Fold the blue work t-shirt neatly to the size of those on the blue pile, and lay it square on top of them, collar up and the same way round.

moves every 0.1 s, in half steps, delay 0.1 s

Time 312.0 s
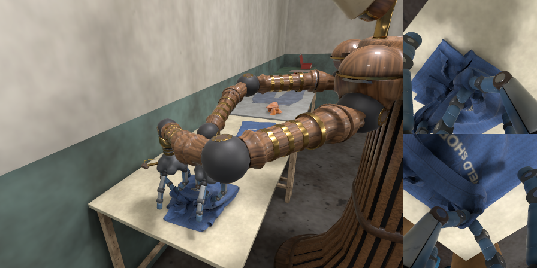C523 R499651434501600500590500456000t500488677i615500677m500508674r384500677e551556520 L459651453501600500410500544001t500512675i616500677m500491672r384500677e509564362

R495504483 L492504481
R498504488 L498504488
R499500496 L501500496
R502498500 L502498500
R502498500
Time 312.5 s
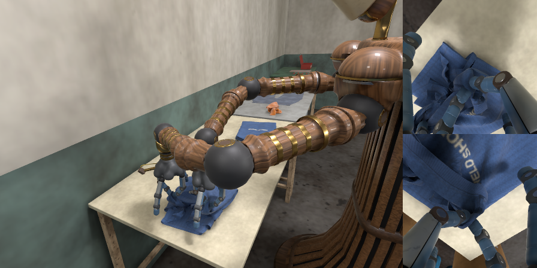C523 R497652430500600500590500456000t500488677i615500677m500508674r384500677e551557517 L458652449500600500410500544001t500512675i616500677m500491672r384500677e510564360

hold
L502498500
hold
hold
R505496503 L505498503
R505496505 L505498505
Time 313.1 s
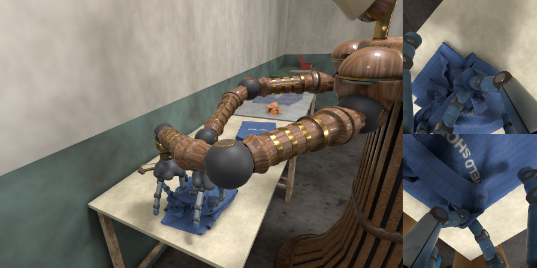C523 R497652430500600500590500456000t500488677i615500677m500508674r384500677e551557517 L458652449500600500410500544001t500512675i616500677m500491672r384500677e510565360

hold
hold
hold
R502500498 L502498498e498496502
R501502494 L499500494
R498504488 L496504489
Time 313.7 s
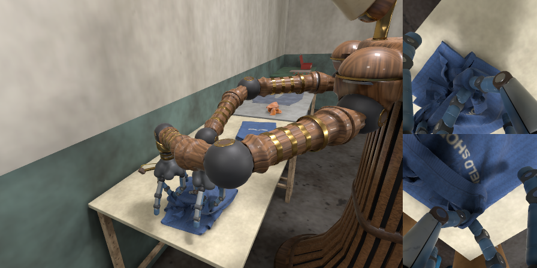C523 R497653430500600500590500456000t500488677i615500677m500508674r384500677e551558516 L458653449500600500410500544001t500512675i616500677m500491672r384500677e510564360

R495508483 L495508483
R494512479e501512461 L492510479
R494512479 L492510479
R492510477 L492510479
R492510479 L492512479e502506500
